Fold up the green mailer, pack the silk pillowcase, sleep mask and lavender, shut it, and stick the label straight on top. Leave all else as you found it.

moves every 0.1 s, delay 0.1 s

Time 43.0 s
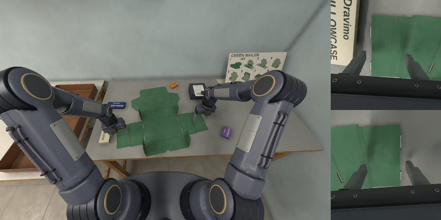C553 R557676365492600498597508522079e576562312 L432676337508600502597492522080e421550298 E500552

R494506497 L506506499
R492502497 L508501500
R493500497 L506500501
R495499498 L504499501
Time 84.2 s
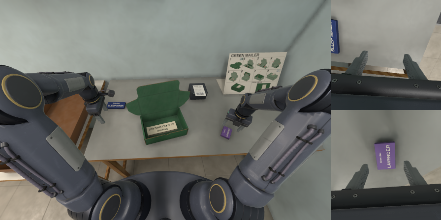C553 R595664342500600500587500450072e580547292 L416641349501600499510499400073e431539286 E500552

L492506560501504500500
L493507560501503500500
L493510562501503501500
L493515559501503501500
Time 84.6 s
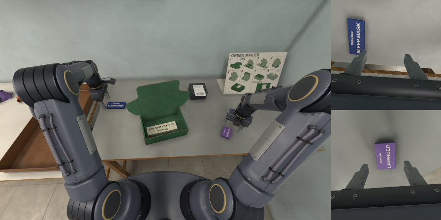C553 R595664341500600500587500450072e580547291 L411643375501600499504499400076e432553306 E500552

L495527550501503500500
L496538537501503500500
L498541520501502500500
L500535506
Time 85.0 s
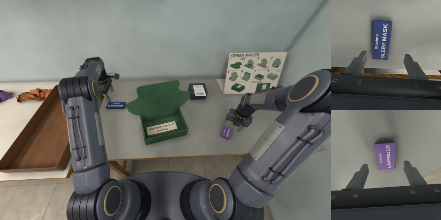C553 R595664341500600500587500450072e580547291 L409654396500600499499499400076e430575323 E500552

L501521500
hold
L501500499
hold
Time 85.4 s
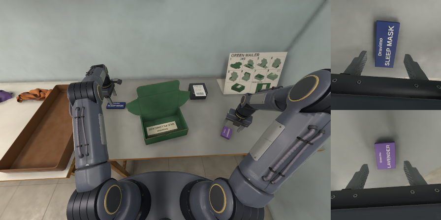C553 R595664341500600500587500450072e580547291 L409664398500600500499500400076e430580326 E500552

L500501499
L499510498
L499521498500501500500
L499529497e503515507
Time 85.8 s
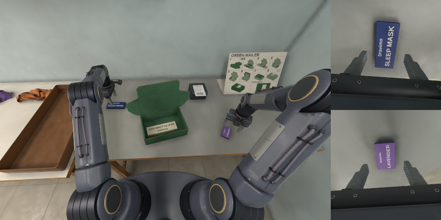C553 R595664341500600500587500450072e580547291 L409666398500600500499500400076e430581327 E500552

L499532497e503517508
L500525498e501514505
L500516498500500501476
L500508499
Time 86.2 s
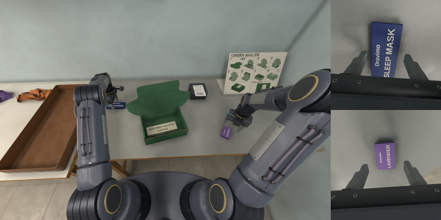C553 R595664341500600500587500450072e580547291 L408678397500600500498500400076e430587329 E500552

hold
hold
hold
hold
